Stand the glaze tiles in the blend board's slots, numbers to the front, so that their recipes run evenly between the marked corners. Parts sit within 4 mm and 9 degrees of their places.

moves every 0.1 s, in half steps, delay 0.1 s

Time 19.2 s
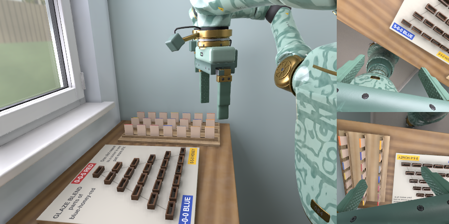C518 R534536482500600500513500401110e606481491 L525537373500600500485500599110e552487307

hold
L502500500 B501496503
B502486512
R500500502 B504474523
B506465531
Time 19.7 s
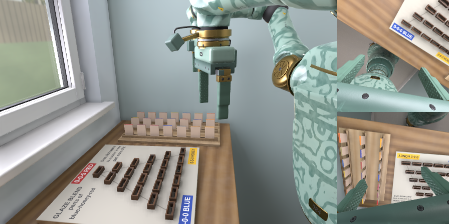C518 R530536483500600500516500401110e603481493 L525537374500600500483500599110e552487308

B507461533
B506463532
B505470526
B503482516
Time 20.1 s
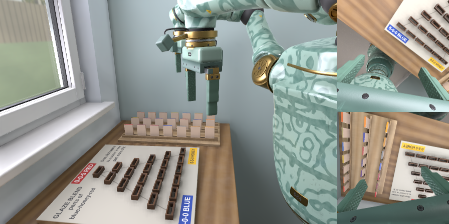C518 R515537489501600500525500403110e587481505 L519537381500600500474500596110e554487317

hold
L503498495
hold
hold
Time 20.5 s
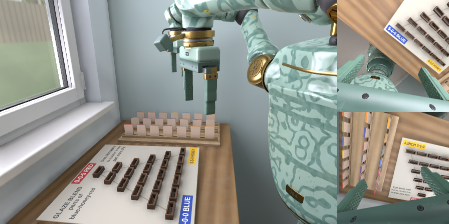C518 R512536489501600500527500404110e582481509 L519537381500600500472500596110e554487319

hold
R500502500 L500502500
R500514498e498514498 L500516498e493516497
R500532498e494536499 L498534498e489534494
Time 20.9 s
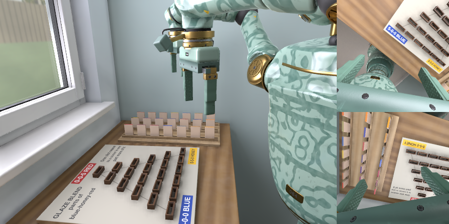C518 R512537490500600500527500404110e582481509 L518537381500600500472500596110e554487319

R498546500500500498500e495554503 L498544498e486544493
R498546500e496562509 L498542500e486544493
R502536500e497568513 L502536502e489540494
R504520501500500502500e502544508 L506520501e493524495
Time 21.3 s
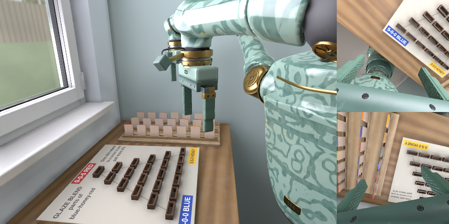C518 R511547490501600500527499404110e581491510 L518547381500600500472500596110e551496317

R504506501 L506504501
hold
hold
hold
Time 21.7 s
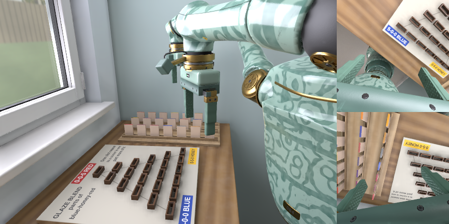C518 R512548490500600500527500404110e581497511 L519549381500600500472500596110e551499317

R500500500
hold
R500498500500500502500
R494496499501500506500
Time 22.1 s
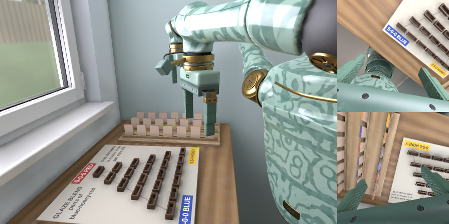C518 R512548490500600500527500404110e581497511 L519549381500600500472500596110e550499317

R490494500503500512500
R484490501503498516500e511504502
R478486501502498520500e511504502
R471480500503498526500e513508505
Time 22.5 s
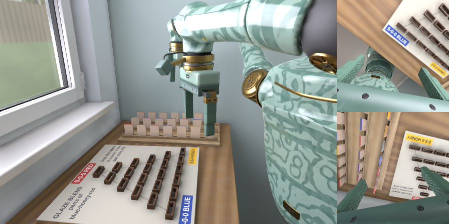C518 R508546490489599502528505404110e583498511 L519549381500600500472500596110e550499317

R467474499504496530500e516512507
R463466500506496536500e518514508
R459458499507494541500e521516510
R456448495506494548500e521520512
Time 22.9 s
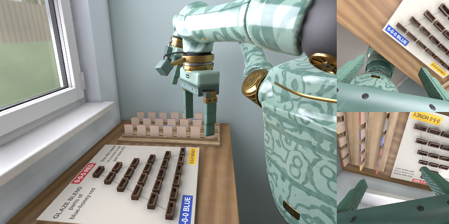C518 R501540490467594505528514405110e586500512 L518549381500600500472500596110e550499317

R453438492505492552500e523522511
R452428488503488554500e524524509
R458424484502486557500e525528511
R465424481500486557500e527528511
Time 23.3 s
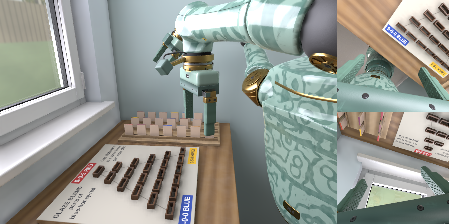C518 R490526488433574504526528408110e590504515 L519549381500600500472500596110e550499317

R472430475497484554500e526526509
R480444474494484548500e524526507
R484460473488482541500e524526507
R490476473483480536500e524524505
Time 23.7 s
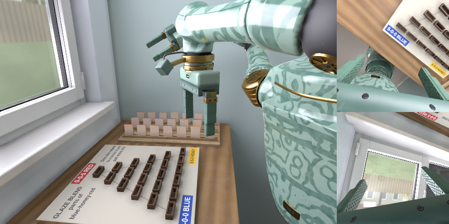C518 R484513482410543493525535410110e596510517 L519549381500600500472500596110e550499317

R493488477480480531500e523522503
R496494482478482529500e523520501
R499496486478482529500e523520501
R506492489482482532500e523518501
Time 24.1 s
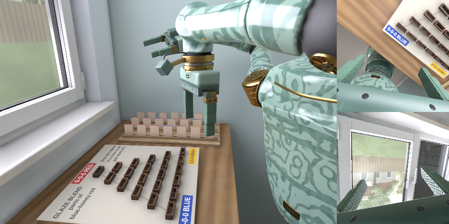C518 R483510478405519475530528409110e601514517 L519549381500600500472500596110e550499317

R512482489494480538500e520516500
R521474483508478545500e516512499
R528470476523478548500e512510499
R537474461537474547500e508506500
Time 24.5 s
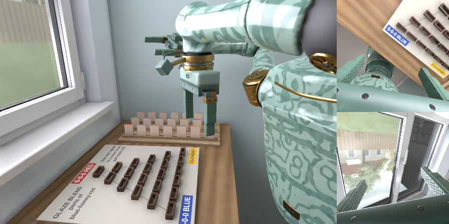C518 R486506475409490460534538414110e605518517 L519549381500600500472500596110e550499317

R539486453544474544500e504502499
R541502450550474541500e502500500
R544516448553470536500e500498500
R548532449556468531500e500498500
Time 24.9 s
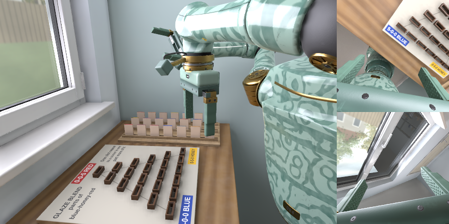C518 R495505465425481437530574440110e606519517 L519549381500600500472500596110e550499317

R552550454557468527500e500498498
R551564461556466523500e500498500
R551576471557466517500e498498500
R552586483555466511500e500496500
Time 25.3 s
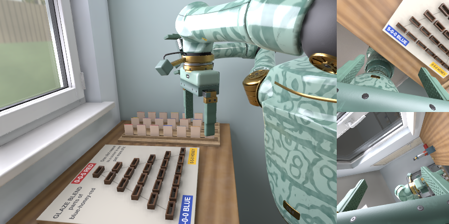C518 R506517455445499416523596484110e607519517 L519549381500600500472500596110e550499317

R552594495557468506500e500496498
R549598508558470502500e500496498
R547598521557470498500e498496498
R546596535554472495500e498496500
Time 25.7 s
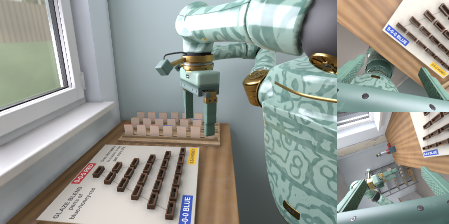C518 R517538455466534412518594529110e607518517 L519549381500600500472500596110e550499317

R545592546553476491500e498496500
R542586554553480489500e496496499
R540578563550482487500e498496498
R537568568548486486500e498496498
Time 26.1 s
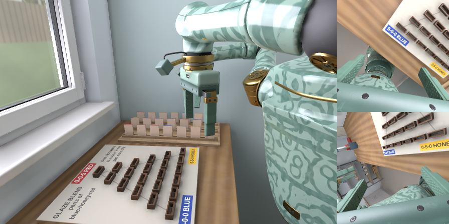C518 R527558466484567427515574565110e607518517 L519549381500600500472500596110e550499317

R535558570546488484500e496496501
R532550571544490485500e496498501
R529542569542492485500e496498501
R529534567538496486500e498496498
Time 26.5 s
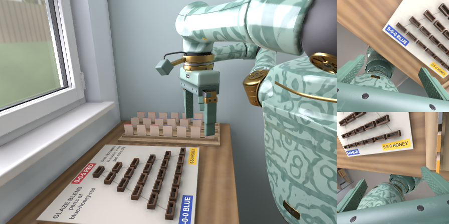C518 R535570481498588452515547587110e608518517 L519549381500600500472500596110e550499317

R526526564534498487500e500496498
R524520562532498487500e498498500
R520514555530498487500e496498501
R517508550527500490500e498498500
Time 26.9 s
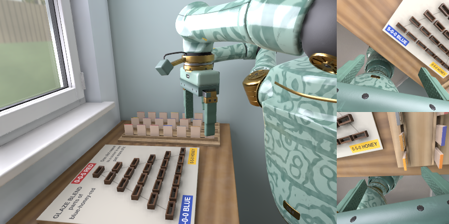C518 R540576495509596475517523596110e608518516 L519549381500600500472500596110e550499317

R515506544523500491500e500498500
R514504536519502492500e498498500
R511502530515502495500e500498500
R509500523513500495500e500498500
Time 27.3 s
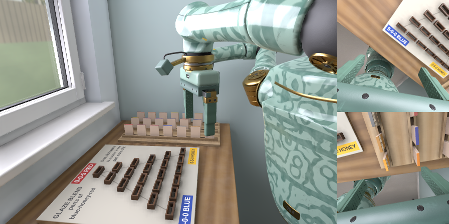C518 R544577504515598490519507598110e608518516 L519549381500600500472500596110e550499317

R508500517509500496500
R504500509506500499500
R503500505
hold
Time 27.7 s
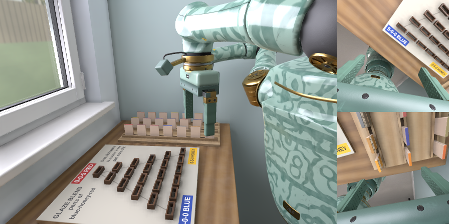C518 R545578507517599496519500598110e608517516 L519549381500600500472500596110e550499317

hold
hold
R495514507500500500460 L516500497500502500500
R490530519500500500460 L533498493500504500500
R482530541500502500460e478514513 L551498489500504500500
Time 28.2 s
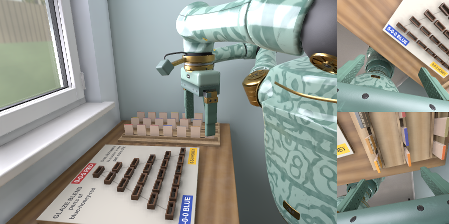C518 R545579508517599497519500598093e607517516 L520549381500600500472500596110e551499316

R477524564500500500460e474512514 L565498488500506500500
R485516583502500500475e481502508 L569498487500506500500
R502510594e492494502 L565498488500506500500
R528506592e511492494 L551498489
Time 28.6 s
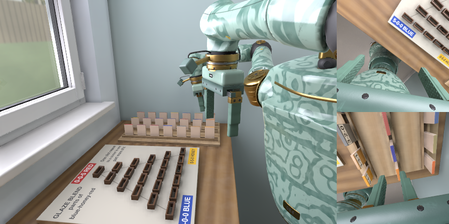C518 R541585521518598496519500598028e603519519 L532549379499600500476500597110e554497310

R550506583e528494488 L535500492500504498500
R559514565 L520500496
R559524545
R540528526
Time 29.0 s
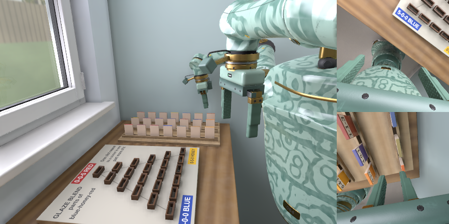C518 R549587538517598496520500598028e607518517 L541549377500600500479500598110e555497307

R521526512
R507516503
hold
hold
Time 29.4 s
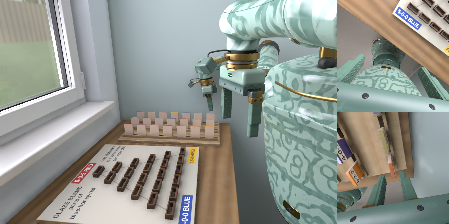C518 R555593542517598497519500598028e610520516 L541549377500600500479500598110e555497307

hold
hold
R502520500
R504540499
R504552499498500502500e502532508
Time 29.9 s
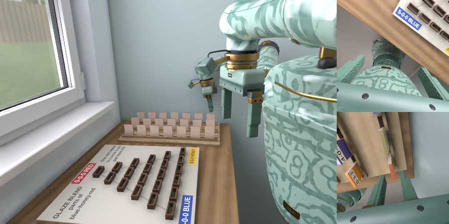C518 R555594542517598497520500598028e610520516 L541549377500600500479500598110e555497307

R502552500e500534508
R500536500500500500500e497522507
R500520500
hold
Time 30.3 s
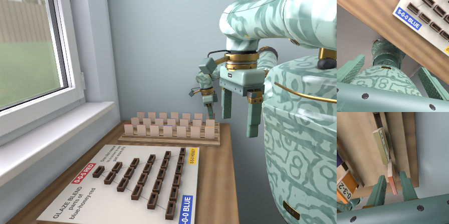C518 R556605542517598496519500598028e610526518 L541549377500600500479500598110e555497307

hold
hold
R502500500500500500472
hold
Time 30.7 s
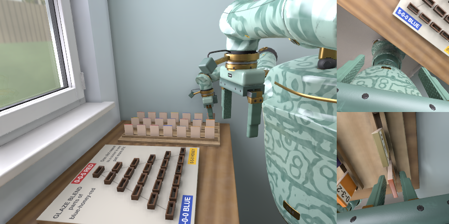C518 R556606542517598496519500598028e610527518 L541549377500600500479500598110e555497307

R500498500
R500498500
R500490500
R500476500
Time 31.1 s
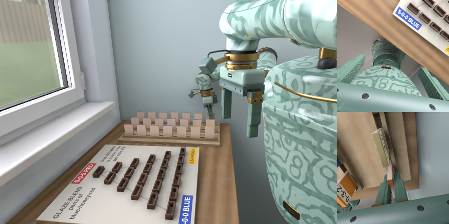C518 R556605542517598496519500598007e610526518 L541549377500600500479500598110e555497307

R502456500
R502436498500502500500
R491424486500508500500
R473420467500516500500e492472493
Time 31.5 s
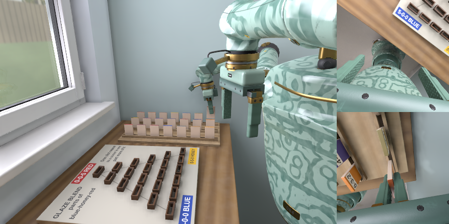C518 R555594541517599496521500598007e611522516 L541549377500600500479500598110e555497307

R454436446500522500500e482488504
R438462429498528500500e470502515
R430482421498532500500e458514521
R428494419498532500500e450522525
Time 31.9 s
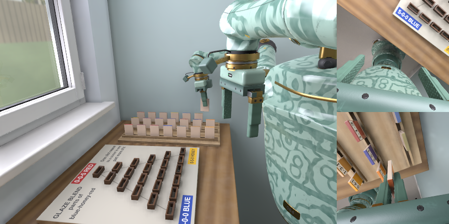C518 R544583529516599494538500592007e607518517 L541549377500600500479500598110e555497307

R427500417498534500500e444528526
R429500417498534500500e438532526
R429500417498532500500e431534523
R428500419498532500500e424536518
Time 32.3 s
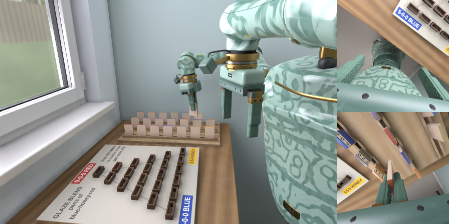C518 R528583511514598490560500580007e595524522 L541549377500600500479500598110e555497307

R428500419498532500500
R428500419498532502500
R428498419498532502500
R428498419498532500500
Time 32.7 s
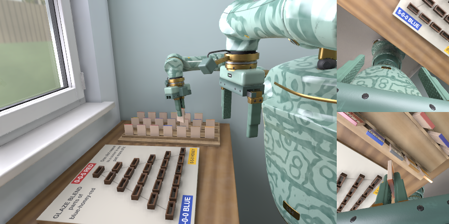C518 R512583493511598487578500563007e577531525 L541549377500600500479500598110e555497307

R428500419500534500500
R428500419500534500500
R428498419498532500500
R428498419498532500500
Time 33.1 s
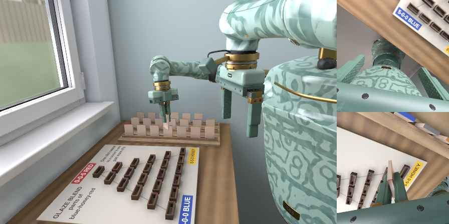C518 R494583473508598484592499539007e550543520 L541549377500600500479500598110e555497307

R428500419500532502500e408532452
R430500421500532502500
R430506423498532502500
R430522423498532500500
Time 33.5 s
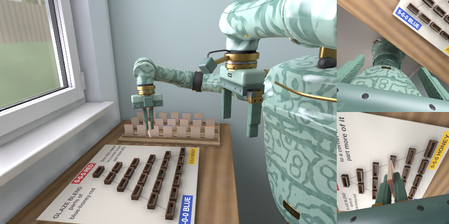C518 R480583457504598483598499519007e535548512 L541549377500600500479500598110e555497307

R442540437500532500500
R461556459500534502500
R477558480498530502500
R491548494498524502500
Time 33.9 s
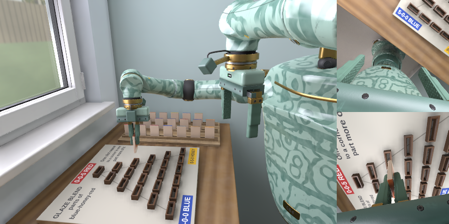C518 R469593445500598483600499494007e523555501 L540549377500600500479500598110e555497307

R498530500500516500500
R502512502500508500500
hold
hold
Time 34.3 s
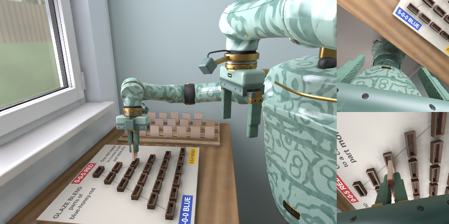C518 R469598445498598482599500484007e524559500 L540549377500600500479500598110e555497307

hold
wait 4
R498508502502498500500
R497518503504498499500
R497526503
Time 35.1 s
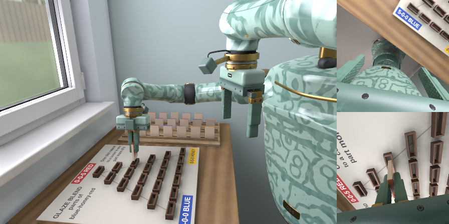C518 R468600445498599483599499485007e524560500 L541549377500600500479500598110e555497307

R498528502
R500524500
R502518500500500500521
hold
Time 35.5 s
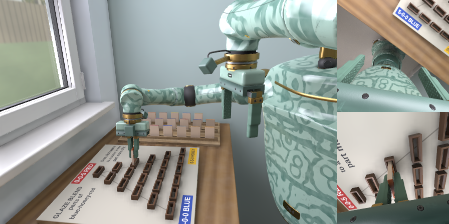C518 R468605445498599484599499485007e524562500 L541549377500600500479500598110e555497307

hold
hold
R500496502
R500478502
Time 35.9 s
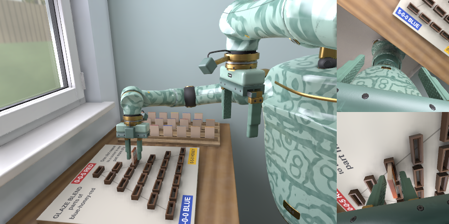C518 R468606445498599484599499485028e524562500 L541549377500600500479500598110e555497307

R502454500500498500500
R504430501504492499500
R510414508505484497500
R522410528507476496500
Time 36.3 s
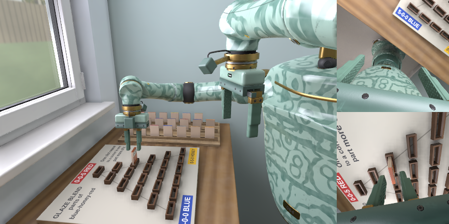C518 R468594446499599486599499489028e523558500 L541549377500600500479500598110e555497307

R537416549509470494500
R554440570511468494500
R563464585511468494500
R568486590509468492500
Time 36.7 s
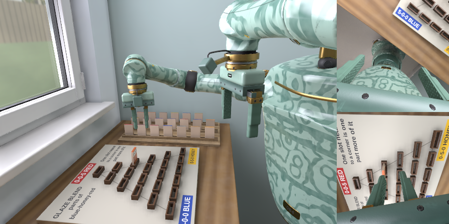C518 R477579458505600493599495511028e526547505 L541549377500600500479500598110e555497307

R571496593507466492500
R571500595507466494500
R569500594507466494500
R569502594507466494500
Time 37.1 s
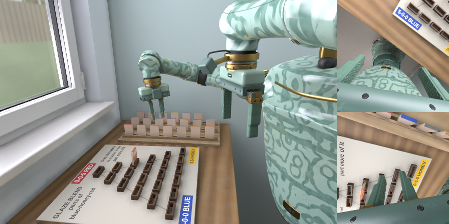C518 R492578478511599499593490535028e542542516 L541549377500600500479500598110e555497307

R569502594505466495500
R569500594503466497500
R569500592502468498500
R569500592502468498500e601472513
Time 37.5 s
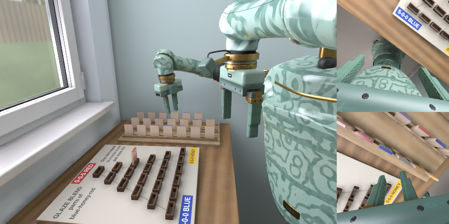C518 R506578498512599504581487557028e561541524 L541549377500600500479500598110e555497307

R567500592500466500500
R567498592500466500500
R567498592498468500500
R566500590497468503500
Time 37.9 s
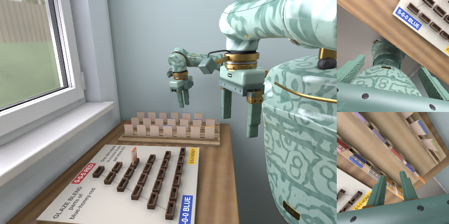C518 R521578519511599506564488576028e583535526 L541549377500600500479500598110e555497307

R564502589497466505500e577492486
R561516585497466505500e567504486
R557534578495468505500
R544552560495468505500
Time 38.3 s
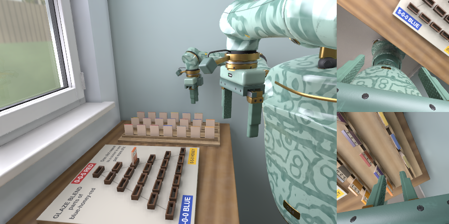C518 R535581538506600504544493590028e601533523 L541549377500600500479500598110e555497307

R526560537495468507500
R510554516495472507500
R503538505497478505500
R500520500498488502500
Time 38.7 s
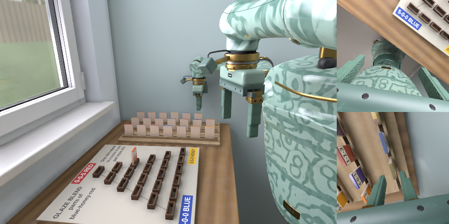C518 R540593545501600500521500598028e608538521 L541549377500600500479500598110e555497307

hold
hold
hold
R500516500e500516500
R498534500
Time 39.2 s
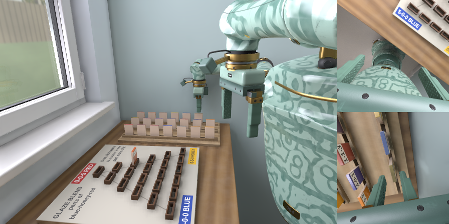C518 R540594545500600500520500598028e608538521 L541549377500600500479500598110e555497307

R498544500
R500544500
R500532500
R500520500
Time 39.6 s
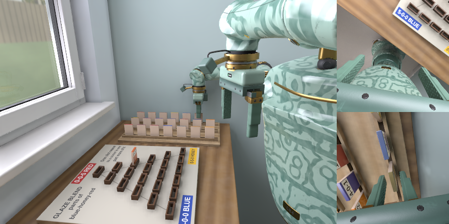C518 R539604545501600500520500598028e607543521 L541549377500600500479500598110e555497307

hold
hold
R502498500500498500472
hold
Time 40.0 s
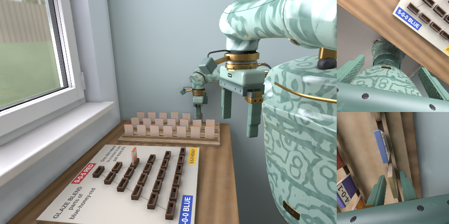C518 R539606545500600500520500598028e607544521 L541549377500600500479500598110e555497307

hold
hold
R500496500
R500484500
